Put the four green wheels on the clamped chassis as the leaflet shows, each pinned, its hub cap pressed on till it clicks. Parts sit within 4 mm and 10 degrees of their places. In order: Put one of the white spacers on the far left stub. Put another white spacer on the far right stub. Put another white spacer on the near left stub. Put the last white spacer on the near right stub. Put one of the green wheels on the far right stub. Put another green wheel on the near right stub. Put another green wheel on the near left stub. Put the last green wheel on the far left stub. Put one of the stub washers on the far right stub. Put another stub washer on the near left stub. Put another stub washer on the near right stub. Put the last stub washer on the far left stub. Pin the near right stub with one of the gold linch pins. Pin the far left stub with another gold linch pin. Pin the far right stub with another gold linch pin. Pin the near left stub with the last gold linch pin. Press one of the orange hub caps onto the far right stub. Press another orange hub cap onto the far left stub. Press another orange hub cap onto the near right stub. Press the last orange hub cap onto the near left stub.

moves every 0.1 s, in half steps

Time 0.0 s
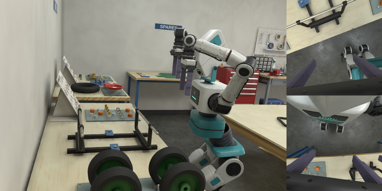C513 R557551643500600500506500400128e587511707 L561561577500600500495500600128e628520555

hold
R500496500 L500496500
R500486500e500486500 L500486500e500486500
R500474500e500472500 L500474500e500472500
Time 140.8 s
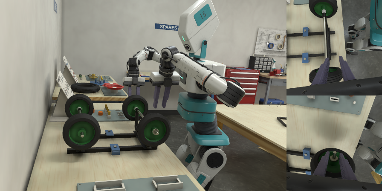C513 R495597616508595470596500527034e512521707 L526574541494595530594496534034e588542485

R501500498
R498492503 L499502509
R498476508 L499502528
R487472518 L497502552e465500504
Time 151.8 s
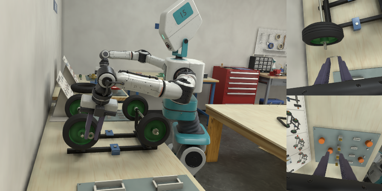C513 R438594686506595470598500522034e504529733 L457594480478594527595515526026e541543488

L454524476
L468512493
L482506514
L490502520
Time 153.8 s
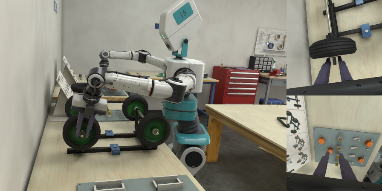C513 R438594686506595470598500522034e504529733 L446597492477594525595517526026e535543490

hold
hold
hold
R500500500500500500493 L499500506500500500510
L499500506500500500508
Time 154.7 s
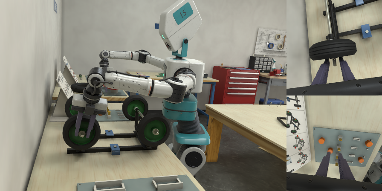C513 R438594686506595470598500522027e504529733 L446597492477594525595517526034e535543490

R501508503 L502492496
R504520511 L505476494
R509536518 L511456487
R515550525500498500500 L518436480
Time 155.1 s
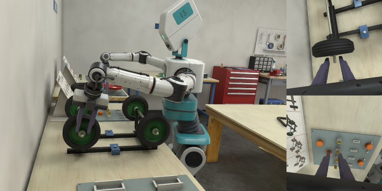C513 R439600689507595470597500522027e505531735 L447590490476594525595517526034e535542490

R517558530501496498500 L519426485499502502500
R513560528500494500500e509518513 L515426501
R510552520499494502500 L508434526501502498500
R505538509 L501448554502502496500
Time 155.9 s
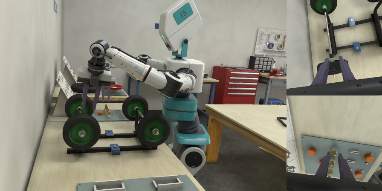C513 R442614694508595470596500527027e507538738 L448573513482595527596511526034e530538492

L489536588503498495500
L489546573
L491544556
L495532538503500499500
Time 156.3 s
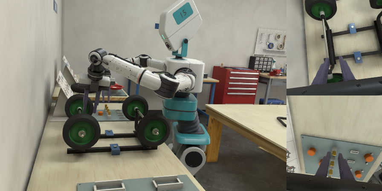C513 R442614694508595470596500527027e507538738 L446582527484595527596509526034e527540493

L497520521
hold
hold
hold
hold
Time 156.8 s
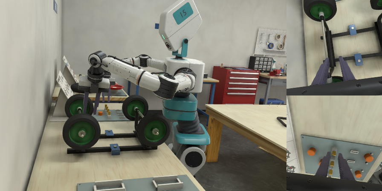C513 R442614694508595470596500527027e507538738 L445584529484595528596508526034e527541493

R499512497
R500524496
R500530496
R499526497
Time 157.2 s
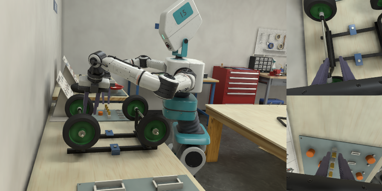C513 R442618694508595470596500527027e506539738 L445584529484595528596508526034e527541493

R501522498
R500514500
R500508500
hold
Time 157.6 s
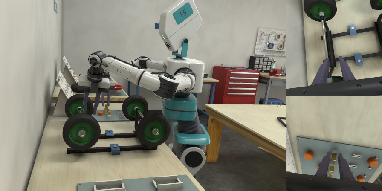C513 R442621694508595470596500527027e506541738 L445584529484595528596508526034e527541493

hold
hold
R500500500500500500473
hold
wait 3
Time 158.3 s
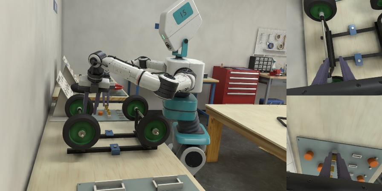C513 R442622694508595470596500527016e506541738 L445584529484595528596508526034e527541493

hold
R500490500
R500476500
R501468498
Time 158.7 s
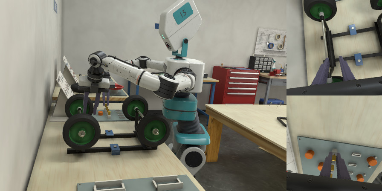C513 R442619693508595470596500527015e506540738 L445584529484595528596508526034e527541493

R507466495
R518466482
R534466466e513474511
R548464450
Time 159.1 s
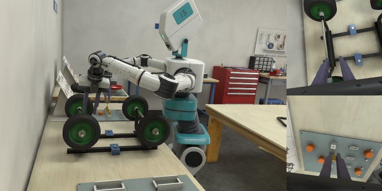C513 R445613691508595471596501527015e509536740 L445584529484595528596508526034e527541493

R562462437
R566460427499500497500
R564458422
R561460419e499472493
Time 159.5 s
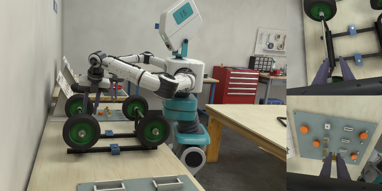C513 R460603674508595471596500527015e512531742 L445584529484595528596508526034e527541493

R556462416
R555462413499500497500
R552462412
R550464411e475468464
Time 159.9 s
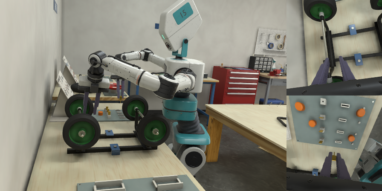C513 R471596657508595471596500526015e509525737 L445584529484595528596508526034e527541493

R552464412e474464457
R552462412e476462453
R552462412
R552464416
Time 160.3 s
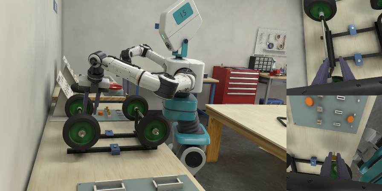C513 R483586635508595471596500526015e503517726 L445584529484595528596508526034e527541493

R552466421499500502500
R544474432
R533482449e491476458
R520496468e494486475
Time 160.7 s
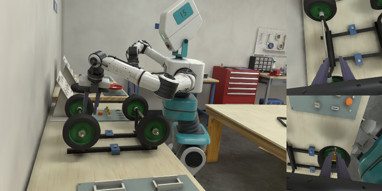C513 R493581621507595471596501526015e499510714 L445584529484595528596508526034e527541493

R509516486e494502490
R501520498e496508500
R499510502
R500502500
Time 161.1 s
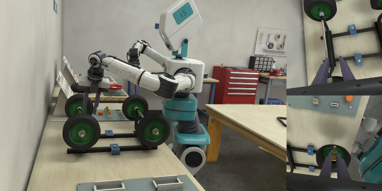C513 R494583619508595470596500526015e498510713 L445584529484595528596508526034e527541493

hold
hold
R502512492
R502524486
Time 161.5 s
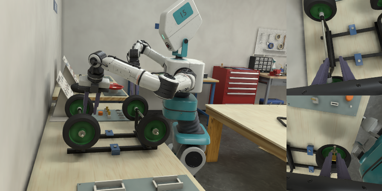C513 R494585618508595470596500526015e498511712 L445584529484595528596508526034e527541493

R501526489
R501522498
R502520501
R500520500
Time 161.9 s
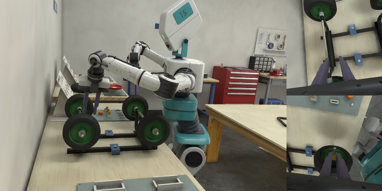C513 R495590617508595470596500526015e496513711 L445584529484595528596508526034e527541493

R498520499
R500518500
R500512500
R500504500
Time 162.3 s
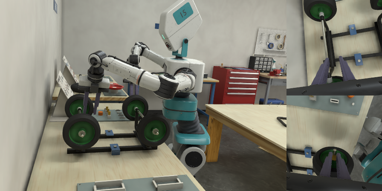C513 R495593617508595470596501526015e495514710 L445584529484595528596508526034e527541493

hold
hold
R500504500500500500512 L500500500500500500493
hold
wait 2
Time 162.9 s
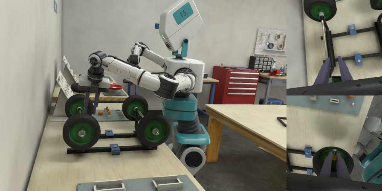C513 R495593617508595470596501526016e496515711 L446584529484595528596508526027e527541493

hold
hold
R501492503 L502502510
R498478508e509486504 L503506526
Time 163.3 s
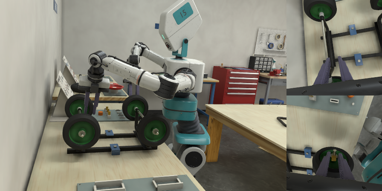C513 R495593617508595470596500526027e496515711 L446584530484595528596508526027e527541493

R494474517 L505508549
R492482530 L508512571
R490492548 L509516587501500498500
R484500570500504500500 L509520596e476498513
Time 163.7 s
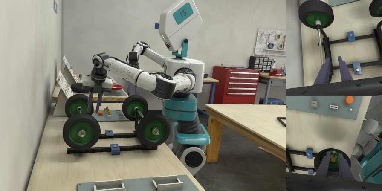C513 R493589624507595470596501526027e499514718 L447587544485595528596508526027e524542495

R481506586500506500500 L511518601501498498500
R481508595502506501500e547520578 L513518602
R478508596502506501500e553520574 L513520602501500498500
R477508598e556524569 L511520601502500496500
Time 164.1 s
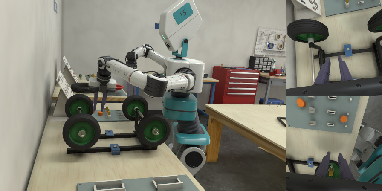C513 R489590641506595470597501522027e509519735 L449591564485595527596507527027e515541499

R476510600501502498500e556528563 L510520603502498496500
R475510599 L509520602502500496500
R473508598 L507520601502500496500
R469506596 L502520601
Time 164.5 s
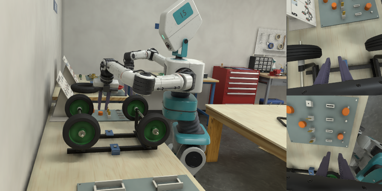C513 R483592666506595469598501521027e522526748 L452596589488595528596504528027e503542510

R467506595 L501520603501500498500e448498562
R467506595502498501500e536514522 L500520602502502496500
R469506592e530510517 L500520602
R472506582e524512514 L500522602
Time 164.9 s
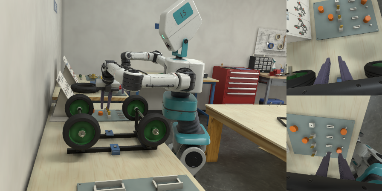C513 R476593686506595469598501522027e531530754 L452600612490595528596502527027e491542525

R478506565e514506507 L500520602503500499500
R484504548e507504503 L498520601
R489500528 L496522600503502499500
L497520603
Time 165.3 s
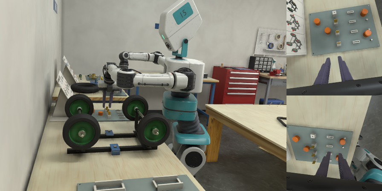C513 R472594697506595469598501522027e533531755 L452605632491595529596500527027e484544545

L496520600
L497522598
L497520589
L496518573
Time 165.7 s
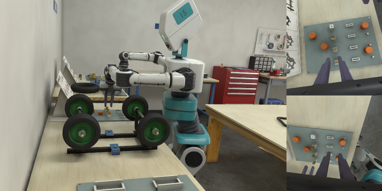C513 R472594698506595470598501522027e533531755 L451609654492595529596500526027e481547565

L496518549502500501500
L497520525
L498516508
hold
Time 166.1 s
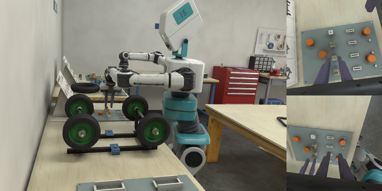C513 R472594698506595470598501522027e533531755 L451614663492595530596500527027e482550573

hold
hold
L500512500
L498524499e500504500
